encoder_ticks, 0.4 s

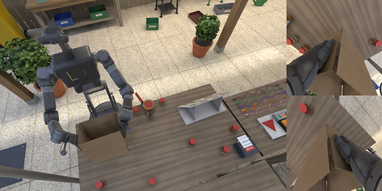R joints 54 14 -28 78 58 -104 129, 555 -56 244, 7 89 -44, 0 -44 -90, 30, tips 56 104 74, 27 144 96, 5 154 101, -17 145 97, -40 123 86. L joints 55 16 -21 72 57 -109 114, 563 115 244, -2 -89 -45, -5 -45 89, 30, tips 56 -104 74, 27 -144 96, 4 -154 101, -18 -145 97, -40 -123 85. Torso joints 375. Base. Camera 982 235 1281, -51 15 -84, 36 93 -5
2663,2207,1735,2934,2711,863,3511,30,56,104,74,27,144,96,5,154,101,-17,145,97,-40,123,86,2676,2231,1810,2862,2697,804,3349,30,56,-104,74,27,-144,96,4,-154,101,-18,-145,97,-40,-123,85,375,0,0,2048

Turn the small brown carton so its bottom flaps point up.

2756,2183,1629,2681,2847,875,3487,27,55,104,74,26,141,99,5,150,105,-18,142,100,-40,123,86,2779,2216,1687,2592,2803,809,3318,27,56,-105,74,27,-143,98,4,-151,104,-17,-141,102,-40,-122,87,376,0,0,2048
